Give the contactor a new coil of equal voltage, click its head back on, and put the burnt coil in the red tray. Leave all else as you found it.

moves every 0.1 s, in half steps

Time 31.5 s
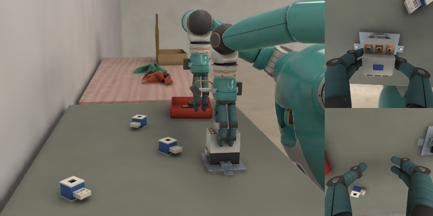C515 R527571532499600496507497400051t500465645i512534647m488534647e533517607 L537578479500600499493501600052t500534645i512465647m488465647e585507423

L500478500t500508500i500493500m500492500
L500462500t500518500i500485500m500485500
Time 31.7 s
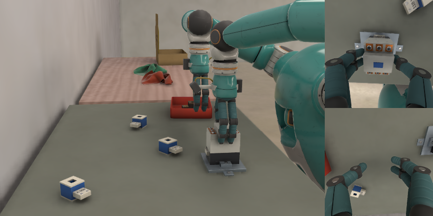C515 R527571532499600496507497400051t500465645i512534647m488534647e533517607 L537576479500600500493500600056t500536645i512463647m488463647e586507423

L502448498t500515500i500487500m500487500
L502436500
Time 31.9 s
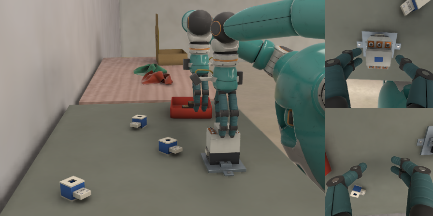C515 R527571532499600496507497400051t500465645i512534647m488534647e533517607 L537570479500600500493500600078t500548645i512453647m488453647e587506423

L500432500t500503500
L500438500
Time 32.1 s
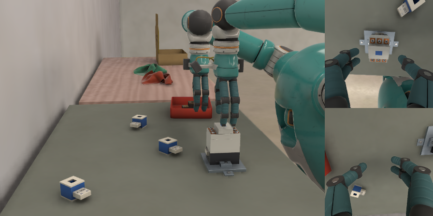C515 R527571532499600497507497400051t500465645i512534647m488534647e533517607 L537562479500600500493500600083t500551645i512451647m488451647e588504424

L502452500
L502472500
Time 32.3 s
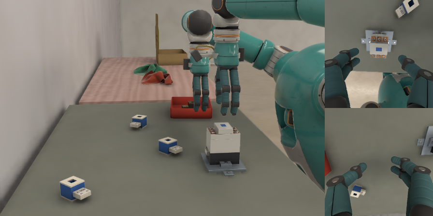C515 R527571532499600496507497400051t500465645i512534647m488534647e533517607 L537557479500600500493500600084t500551645i512450647m488450647e589503424

hold
hold
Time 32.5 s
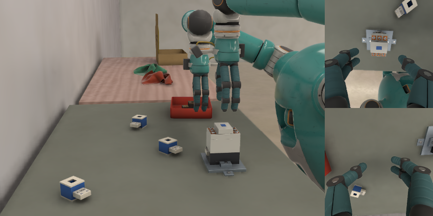C515 R527571532499600497507497400051t500465645i512534647m488534647e533517607 L538556479500600500493500600084t500551645i512450647m488450647e589503425

hold
hold
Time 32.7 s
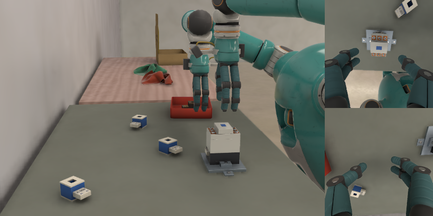C515 R527571532499600497507497400051t500465645i512534647m488534647e533517607 L538556479500600500493500600084t500551645i512450647m488450647e589503425

hold
hold
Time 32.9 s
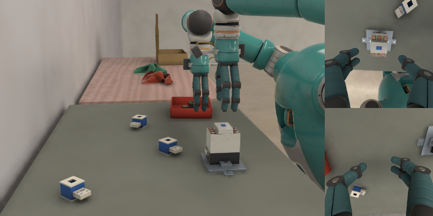C515 R527571532499600497507497400051t500465645i512534647m488534647e533517607 L538556479500600500493500600084t500551645i512450647m488450647e589503425

hold
hold
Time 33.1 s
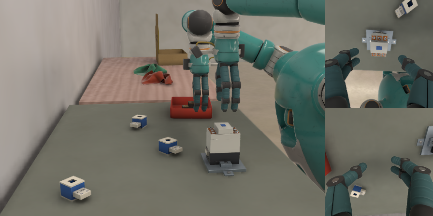C515 R527571532499600497507497400051t500465645i512534647m488534647e533517607 L538556479500600500493500600084t500551645i512450647m488450647e589503425

done
